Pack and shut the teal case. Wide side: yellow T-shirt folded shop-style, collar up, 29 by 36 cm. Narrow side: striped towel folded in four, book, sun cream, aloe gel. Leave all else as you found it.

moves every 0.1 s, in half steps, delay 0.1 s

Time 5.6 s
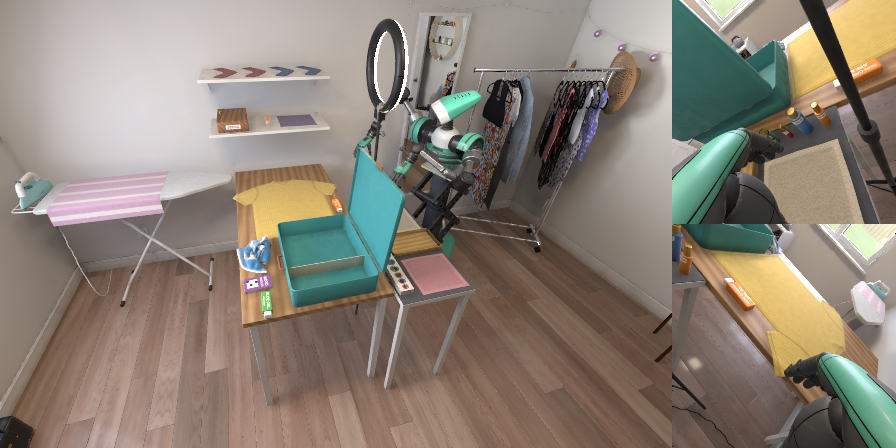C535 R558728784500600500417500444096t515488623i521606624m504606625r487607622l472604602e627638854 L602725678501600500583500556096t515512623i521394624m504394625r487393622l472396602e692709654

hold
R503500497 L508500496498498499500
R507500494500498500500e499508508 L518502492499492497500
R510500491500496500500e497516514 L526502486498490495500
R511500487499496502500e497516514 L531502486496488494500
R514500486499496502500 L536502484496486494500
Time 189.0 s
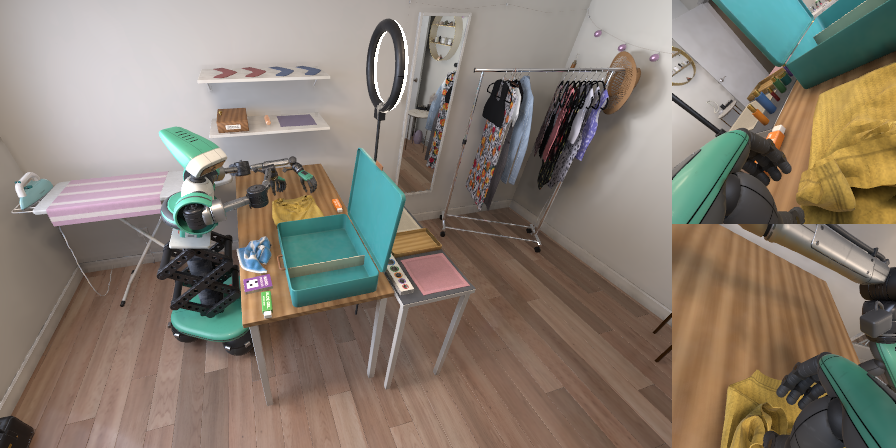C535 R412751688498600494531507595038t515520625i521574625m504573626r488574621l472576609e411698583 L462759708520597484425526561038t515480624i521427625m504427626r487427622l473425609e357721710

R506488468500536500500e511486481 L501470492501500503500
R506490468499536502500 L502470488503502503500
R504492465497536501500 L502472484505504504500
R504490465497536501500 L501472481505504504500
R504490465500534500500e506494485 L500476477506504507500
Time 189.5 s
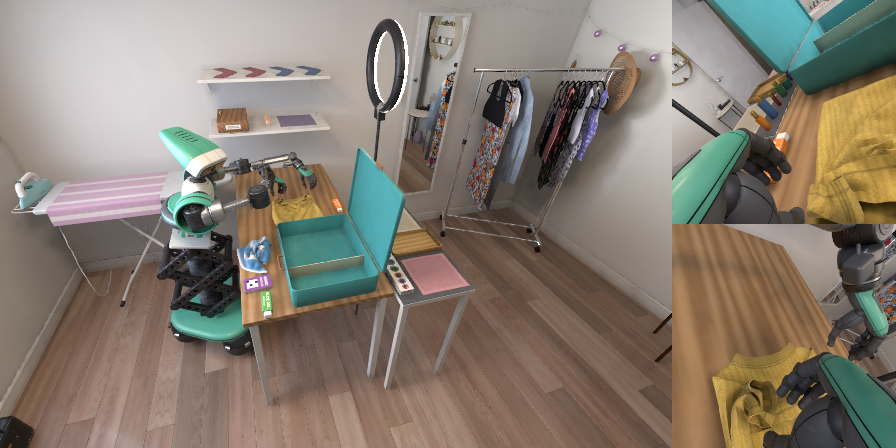C535 R414748679495600495561507579038t515520625i521574625m504573626r488574621l472576609e414694577 L462751706518597486425523562038t515480624i521427625m504427626r487427622l473425609e358718710

R504490465500534500500e507508488 L503478475506504507500
R504492465497536501500 L503482475506504507500
R506494466497536501500 L503488475505506508500
R507490469500536500500 L503488475508506507500
R504490467500536500500 L501488475508504507500
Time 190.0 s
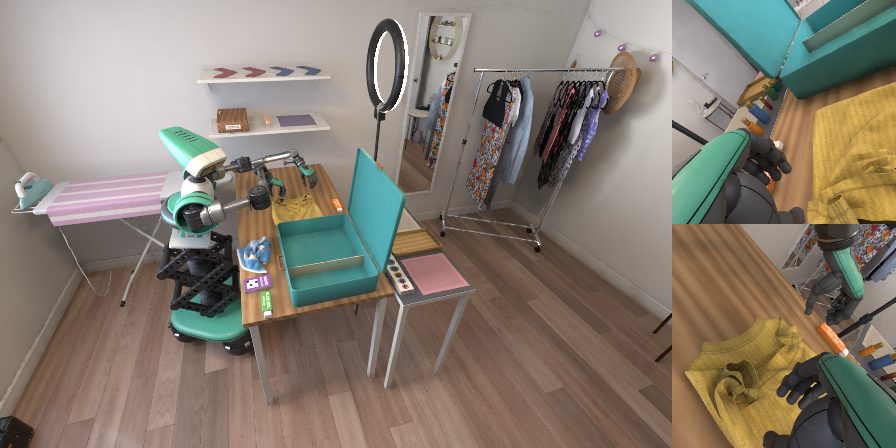C535 R415746670493600497584507554038t515520625i521573625m504573626r488574621l472576609e416694573 L463746700511599491427514567038t515480624i521427625m504427626r487427622l473425609e361714709

R504490465497534501500 L501488475506504507500
R504490465497534501500 L503488475506504507500
R504492465499536502500e499480497 L502490477506504507500
R504492465500536500500e498474493 L503490475506506507500
R506490466498534499500 L502490477506506507500
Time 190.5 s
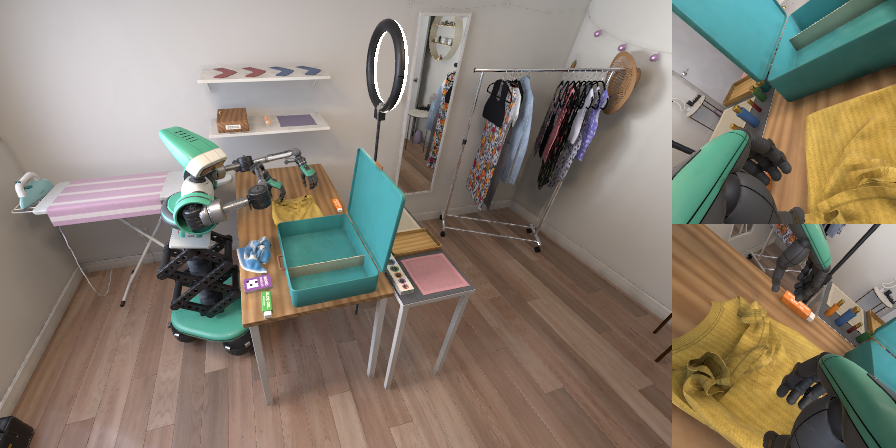C535 R417743661492600499597508523038t515520625i521573625m504573626r488574621l472576609e416691571 L463743694504600497429505570038t515480624i521427625m504427626r487427622l473425609e365711706

R506490466497534501500 L501490479506504507500
R504492467497534501500 L501492481504502506500
R504492467499534502500 L501492485503502503500
R504492472500530500500e498482493 L500494487503504503500
R505494476498526499500e495472496 L500494487503502503500
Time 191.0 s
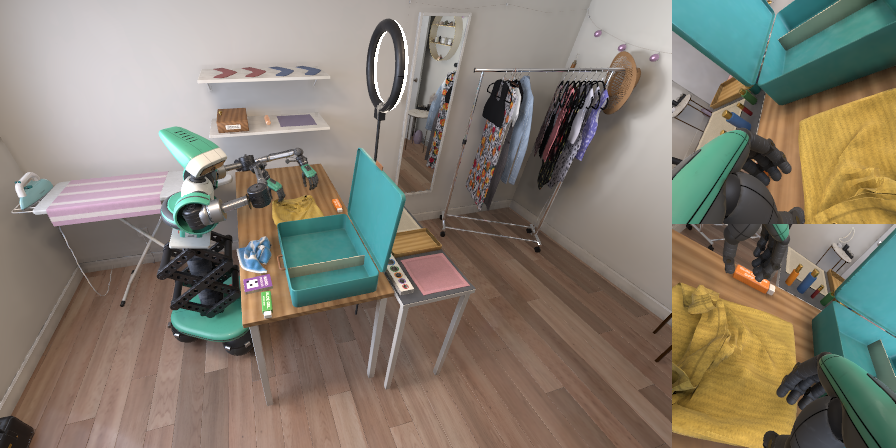C535 R418741652491600502599509490038t515520625i521573625m504573626r488574621l472576609e416689570 L464741688499600502432498573038t515480624i521427625m504427626r487427622l473425609e369709703

R503494482497520501500e494474498 L502494490503502503500
R500496487499514502500e496482500 L501498492
R501496492500508500500e496484500
Re499494497
hold
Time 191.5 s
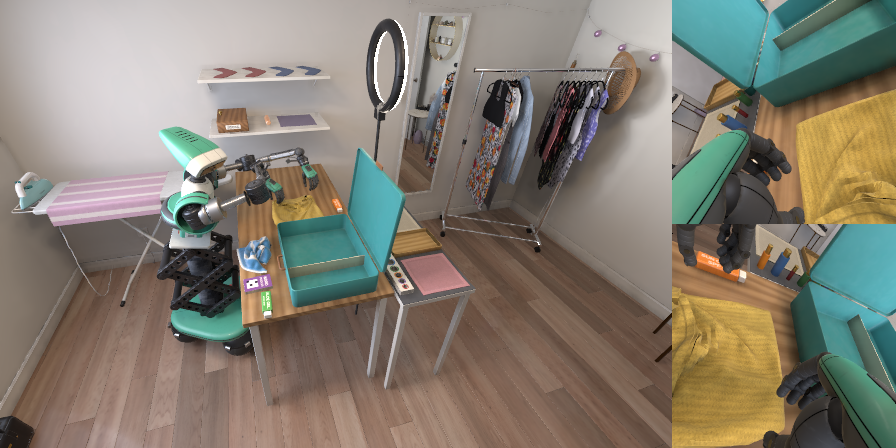C535 R419740647492600503596509473038t515520625i521573625m504573626r488574621l472576609e415683569 L464740686496600504433495574038t515480624i521427625m504427626r487427622l473425609e371708702

hold
hold
hold
B500500495
B501501481
